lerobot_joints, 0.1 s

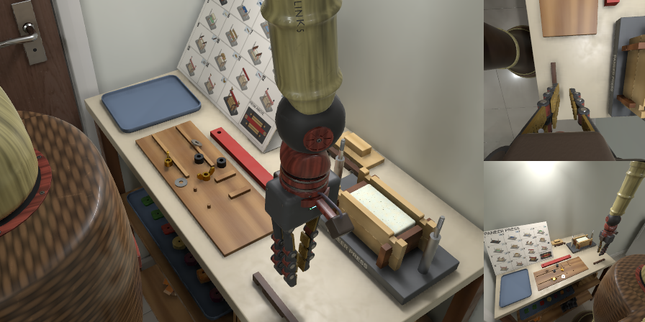R joints 14 17 51 102 3 9 -114, 422 -92 92, 1 0 -100, 99 13 1, 21. Torso joints 404. Camera 140 -510 732, 32 69 -66, 91 -42 0
{"j1.pos": 13.7, "j2.pos": 17.3, "j3.pos": 51.2, "j4.pos": 102.3, "j5.pos": 2.6, "j6.pos": 8.7, "j7.pos": -114.0, "grip.pos": 16, "t1.pos": 404.2}

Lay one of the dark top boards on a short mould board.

{"j1.pos": 14.1, "j2.pos": 17.4, "j3.pos": 53.5, "j4.pos": 103.5, "j5.pos": 3.7, "j6.pos": 5.5, "j7.pos": -115.5, "grip.pos": 16, "t1.pos": 404.2}
